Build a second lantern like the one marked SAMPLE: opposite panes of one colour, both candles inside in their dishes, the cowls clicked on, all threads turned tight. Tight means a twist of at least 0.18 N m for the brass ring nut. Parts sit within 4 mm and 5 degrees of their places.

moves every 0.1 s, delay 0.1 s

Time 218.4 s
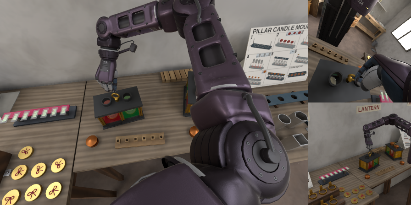C556 R461599335500600500477500403000t512533602i514544603m506537561r492534554l482533548e522534337 E460555

hold
hold
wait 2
R499501494500501500500
R498503490500502500500
R499510491500502500500
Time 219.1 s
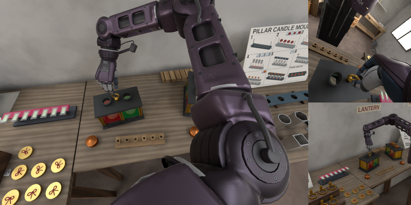C556 R461599334500600500476500403006t512526604i513553606m506537562r492534555l482533550e522534337 E460555

R500516495500502500500
R500516498500503500500
R499511499500506500500t500501500e506512502
R499505499501520500500e520512502
R500501499501536500500
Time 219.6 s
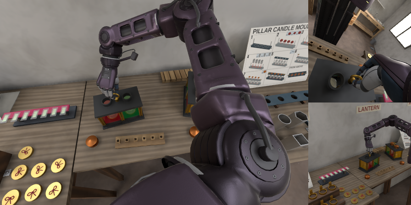C556 R460605332500600500471500404006t512526604i513553606m506537562r492534555l482533550e523538338 E460555

R501499498500546501500e541502498
R500498498500547501500
R499498498500541501500
R499499498500534500500e519493496
R499500498499530500500t501500500e515497497
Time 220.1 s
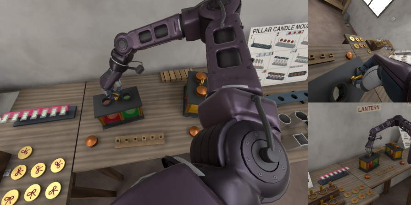C556 R460605332500600501417501444006t512526604i513553606m506537562r492534555l482533550e538538337 E460555

R500500498500529500500e513497497
R500500498500529500500t504502500e511497497
R500500498500529500500e509502498
R499500498500529500500t507502500e508506499
R499500499500529500500t509503500i500499499
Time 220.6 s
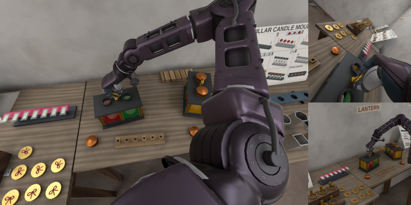C556 R460605332501600500400501490008t507525604i513553606m506537562r492534555l482533550e544537336 E460555

R499500499500529500500t510503500i499499499
R499500499500529500500t511504500i499499499
R499500499500523500500t513504500
R499499499500516500500i499499500
R500500499500512500500t515505500
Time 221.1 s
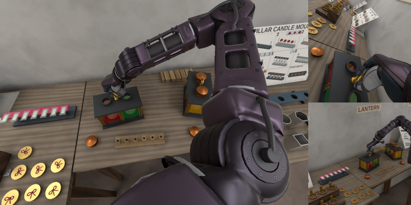C556 R460605332500600500406500535008t506525604i514553605m506537562r492534555l482533550e544540336 E460555

R500500499500498500500t516506499
Rt518506499i498498500
Rt518506498i498498499
Rt517506498
R499500498t518507498
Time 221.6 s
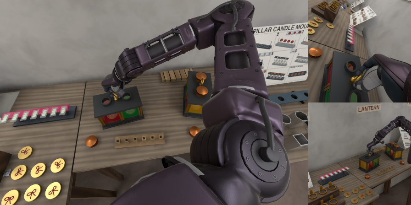C556 R459605332499600500407500536007t509525605i513553606m506537562r492534555l482533550e545540336 E460555

R499499498500499499500
R500500498500485499500t518507498
R500500498500470499500t519507498
R499500498500462500500
R498500498500462500500t515507497e498503501
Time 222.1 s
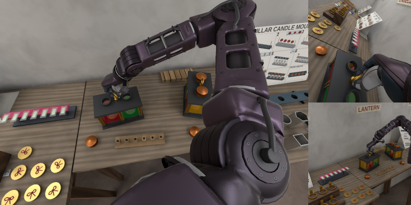C556 R460605332501600500401501517006t514526605i513553605m506537562r492534555l482533550e545539335 E460555

R498500497500461500500
R499499496500458500500t509506497
R499495495499461501500t507505498i499501500
R499489496499469501500t506504499i500502501
R500484496499476500500t503503500
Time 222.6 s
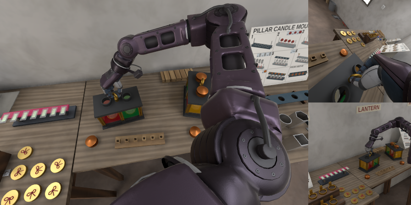C556 R460605332501600501412501452003t523528604i513551605m506537562r492534555l482533550e542543336 E460555

R500480497500479500500t500503500
R499484498499484500500t497501500
Rt490497501
R500498499t489496501
Rt490496501
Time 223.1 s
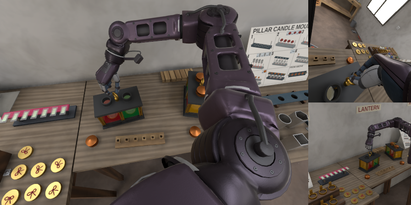C556 R460598332500600499431500428002t523530604i513553606m506537562r492534555l482533550e537543338 E460555

hold
R503500498t498492500i500506500
R513504495501501500500t499481500i500518500e513499498
R526509491501502500500t499475500i499525500e527501495
R540514487501504500500e542504490
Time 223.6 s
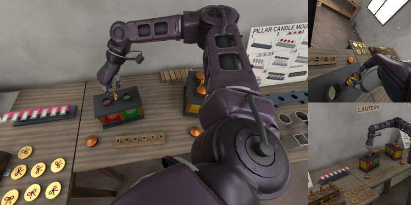C556 R462599332500600499430500428015t513520605i513559606m506537562r492534555l482533550e539544337 E460555

R549517485500505500500i500510499e550507485
R553518484500505500500
R552518483500505500500
R552519483500505499500
R552519484500505499500
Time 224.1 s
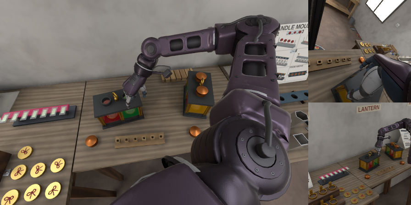C556 R484607325499600501425500434045t512500605i513578605m506537562r492534555l482533550e562547329 E460555

R552520484499505499500
R552520484500506500500
R552521485500506499500
R551521485500505499500
R550522485500504499500
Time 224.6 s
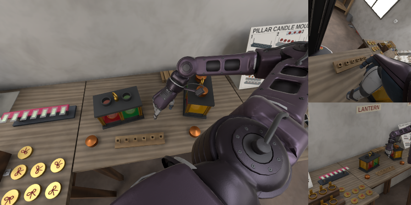C556 R510617318500600501419500442045t512500605i513579605m506537562r492534555l482533550e586552310 E460555

R550523485500504500500e527503453
R550523485500504499500e522502455
R547523486500504499500e517502459
R540520488500503499500
R529516492500502500500
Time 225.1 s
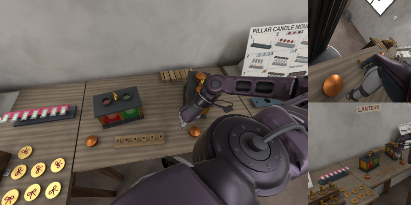C555 R535628310500600501415500448045t512500605i513579605m506537562r492534555l482533550e598554288 E460555

R516508496
R505503499500501499500
hold
hold
hold
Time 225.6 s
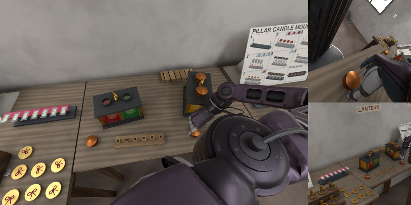C555 R544633308500600501414500450045t512500605i513579605m506537562r492534555l482533550e600554282 E460555

hold
hold
R498500501
hold
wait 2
R498506500t500504500i500495500
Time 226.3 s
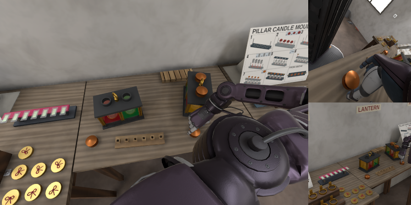C555 R543633309500600501414501450045t512500605i513579605m506537562r492534555l482533550e600554282 E460555

R498511499
R498513500i500495500
R499511500t501503500i500495500
R499507500t501503500i500495500
Rt500503500i500495500
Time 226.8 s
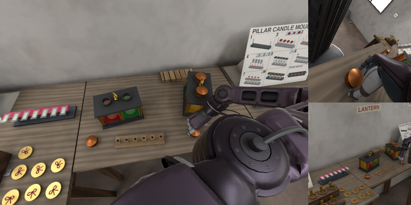C555 R543638308500600501414501450037t513505605i513572605m506537562r492534555l482533550e599555285 E460555

R499501500t500503500i500495500
Rt500503500i500495500
Rt500503500i500495500
Rt500504500i500495500
Rt500504500i500495500
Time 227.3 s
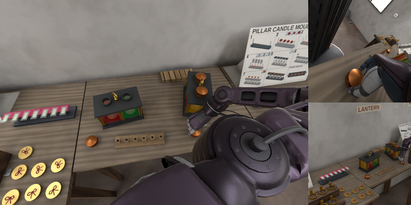C555 R543638308500600501414501450030t513508605i513565605m506537562r492534555l482533550e599555285 E460555

Rt500506499i500495499
Rt501517498i502484497m500500498r500500498l501500499
Rt502528494i504474492m500500497l501500498
Rt502530493i504472490r500500497
R499498500t502531492i503470489m500500497l501500498
